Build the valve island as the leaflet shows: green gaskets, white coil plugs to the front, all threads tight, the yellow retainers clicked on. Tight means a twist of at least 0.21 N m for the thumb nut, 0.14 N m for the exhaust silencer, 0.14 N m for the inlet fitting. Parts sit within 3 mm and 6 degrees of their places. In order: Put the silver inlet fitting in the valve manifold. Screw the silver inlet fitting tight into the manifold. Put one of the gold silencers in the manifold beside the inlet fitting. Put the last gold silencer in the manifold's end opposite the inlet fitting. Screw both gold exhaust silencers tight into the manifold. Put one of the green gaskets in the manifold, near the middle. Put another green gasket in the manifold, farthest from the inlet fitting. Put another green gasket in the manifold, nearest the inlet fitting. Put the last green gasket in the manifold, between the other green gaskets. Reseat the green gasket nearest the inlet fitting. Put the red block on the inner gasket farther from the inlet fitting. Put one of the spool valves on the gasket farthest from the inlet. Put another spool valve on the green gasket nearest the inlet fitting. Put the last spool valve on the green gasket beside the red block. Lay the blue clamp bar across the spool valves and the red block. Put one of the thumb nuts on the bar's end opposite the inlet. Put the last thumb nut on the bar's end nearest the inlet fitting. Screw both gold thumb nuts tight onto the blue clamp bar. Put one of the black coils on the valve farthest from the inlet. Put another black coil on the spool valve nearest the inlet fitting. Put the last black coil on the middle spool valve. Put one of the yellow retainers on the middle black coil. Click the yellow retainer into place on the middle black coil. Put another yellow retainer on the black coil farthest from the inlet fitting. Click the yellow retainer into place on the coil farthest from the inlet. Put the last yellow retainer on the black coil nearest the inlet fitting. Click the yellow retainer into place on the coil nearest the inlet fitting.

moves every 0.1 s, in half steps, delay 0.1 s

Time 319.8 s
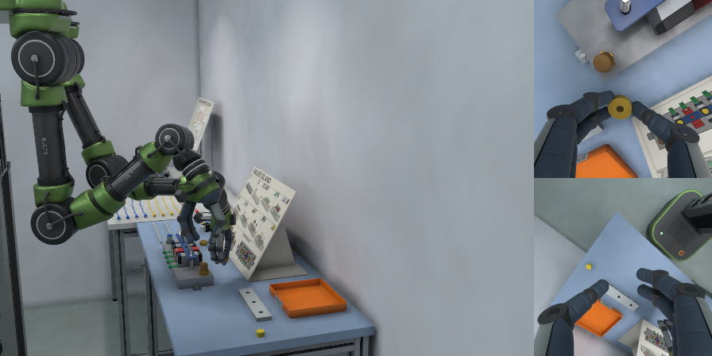C512 R462607570500600500411500546035t500473645i512525647m488525647e375599579 L464643649503600499532500595020t500517645i512481646m488479647e378591669

L381452535499476498500
L397474531500478500500
L428490522500484500500
L457500512
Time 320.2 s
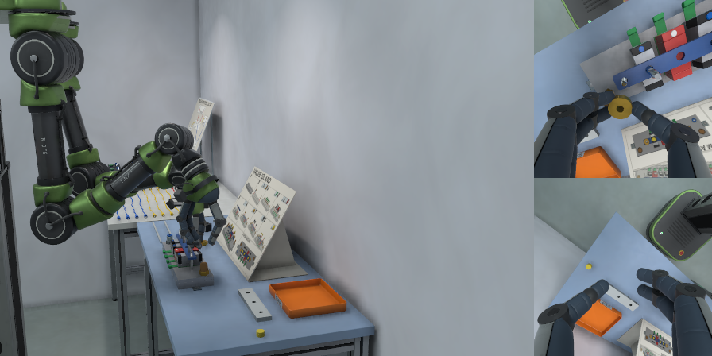C512 R462607570500600500411500546035t500473645i512525647m488525647e375599579 L446637655505600499519500598020t500517645i512481646m488479647e363596675

L480506505501496506500
L492510502503498510500
R498498501
hold
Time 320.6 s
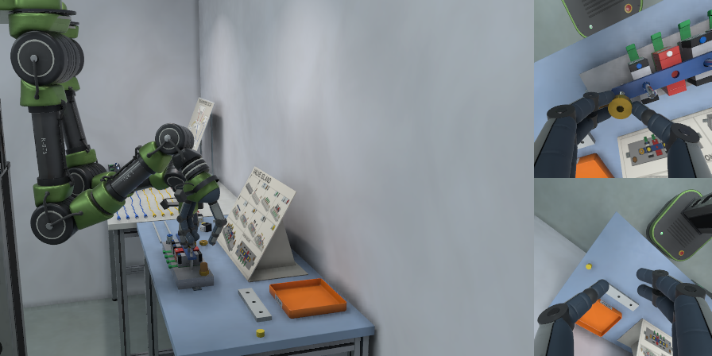C512 R462607570500600500411500546035t500473645i512525647m488525647e375599579 L443638656501600500517500599020t500517645i512481646m488479647e363596675

L498498501501500502500
hold
hold
L498500501498500501500
L499502503494500501500
